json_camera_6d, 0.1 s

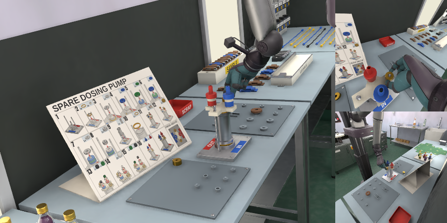R 191 -48 1317, -34 90 26, -9 -31 94, 15, tips 13 26 124, 15 67 125, 6 45 63, -10 42 56, -22 42 51. Base. Camera 1369, -13 -94 -32
{"arm": {"position": [0.191, -0.048, 1.317], "rotation": [-0.934, -0.300, -0.193, -0.095, -0.313, 0.945], "gripper": 0.015, "thumb": [0.013, 0.026, 0.124], "index": [0.015, 0.067, 0.125], "middle": [0.006, 0.045, 0.063], "ring": [-0.010, 0.042, 0.056], "little": [-0.022, 0.042, 0.051]}, "base": [0.000, 0.000, 0.000]}

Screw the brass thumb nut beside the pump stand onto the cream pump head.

{"arm": {"position": [0.191, -0.048, 1.317], "rotation": [-0.934, -0.302, -0.193, -0.093, -0.316, 0.944], "gripper": 0.018, "thumb": [0.014, 0.023, 0.124], "index": [0.015, 0.068, 0.125], "middle": [0.006, 0.045, 0.063], "ring": [-0.010, 0.041, 0.056], "little": [-0.022, 0.041, 0.051]}, "base": [0.000, 0.000, 0.000]}
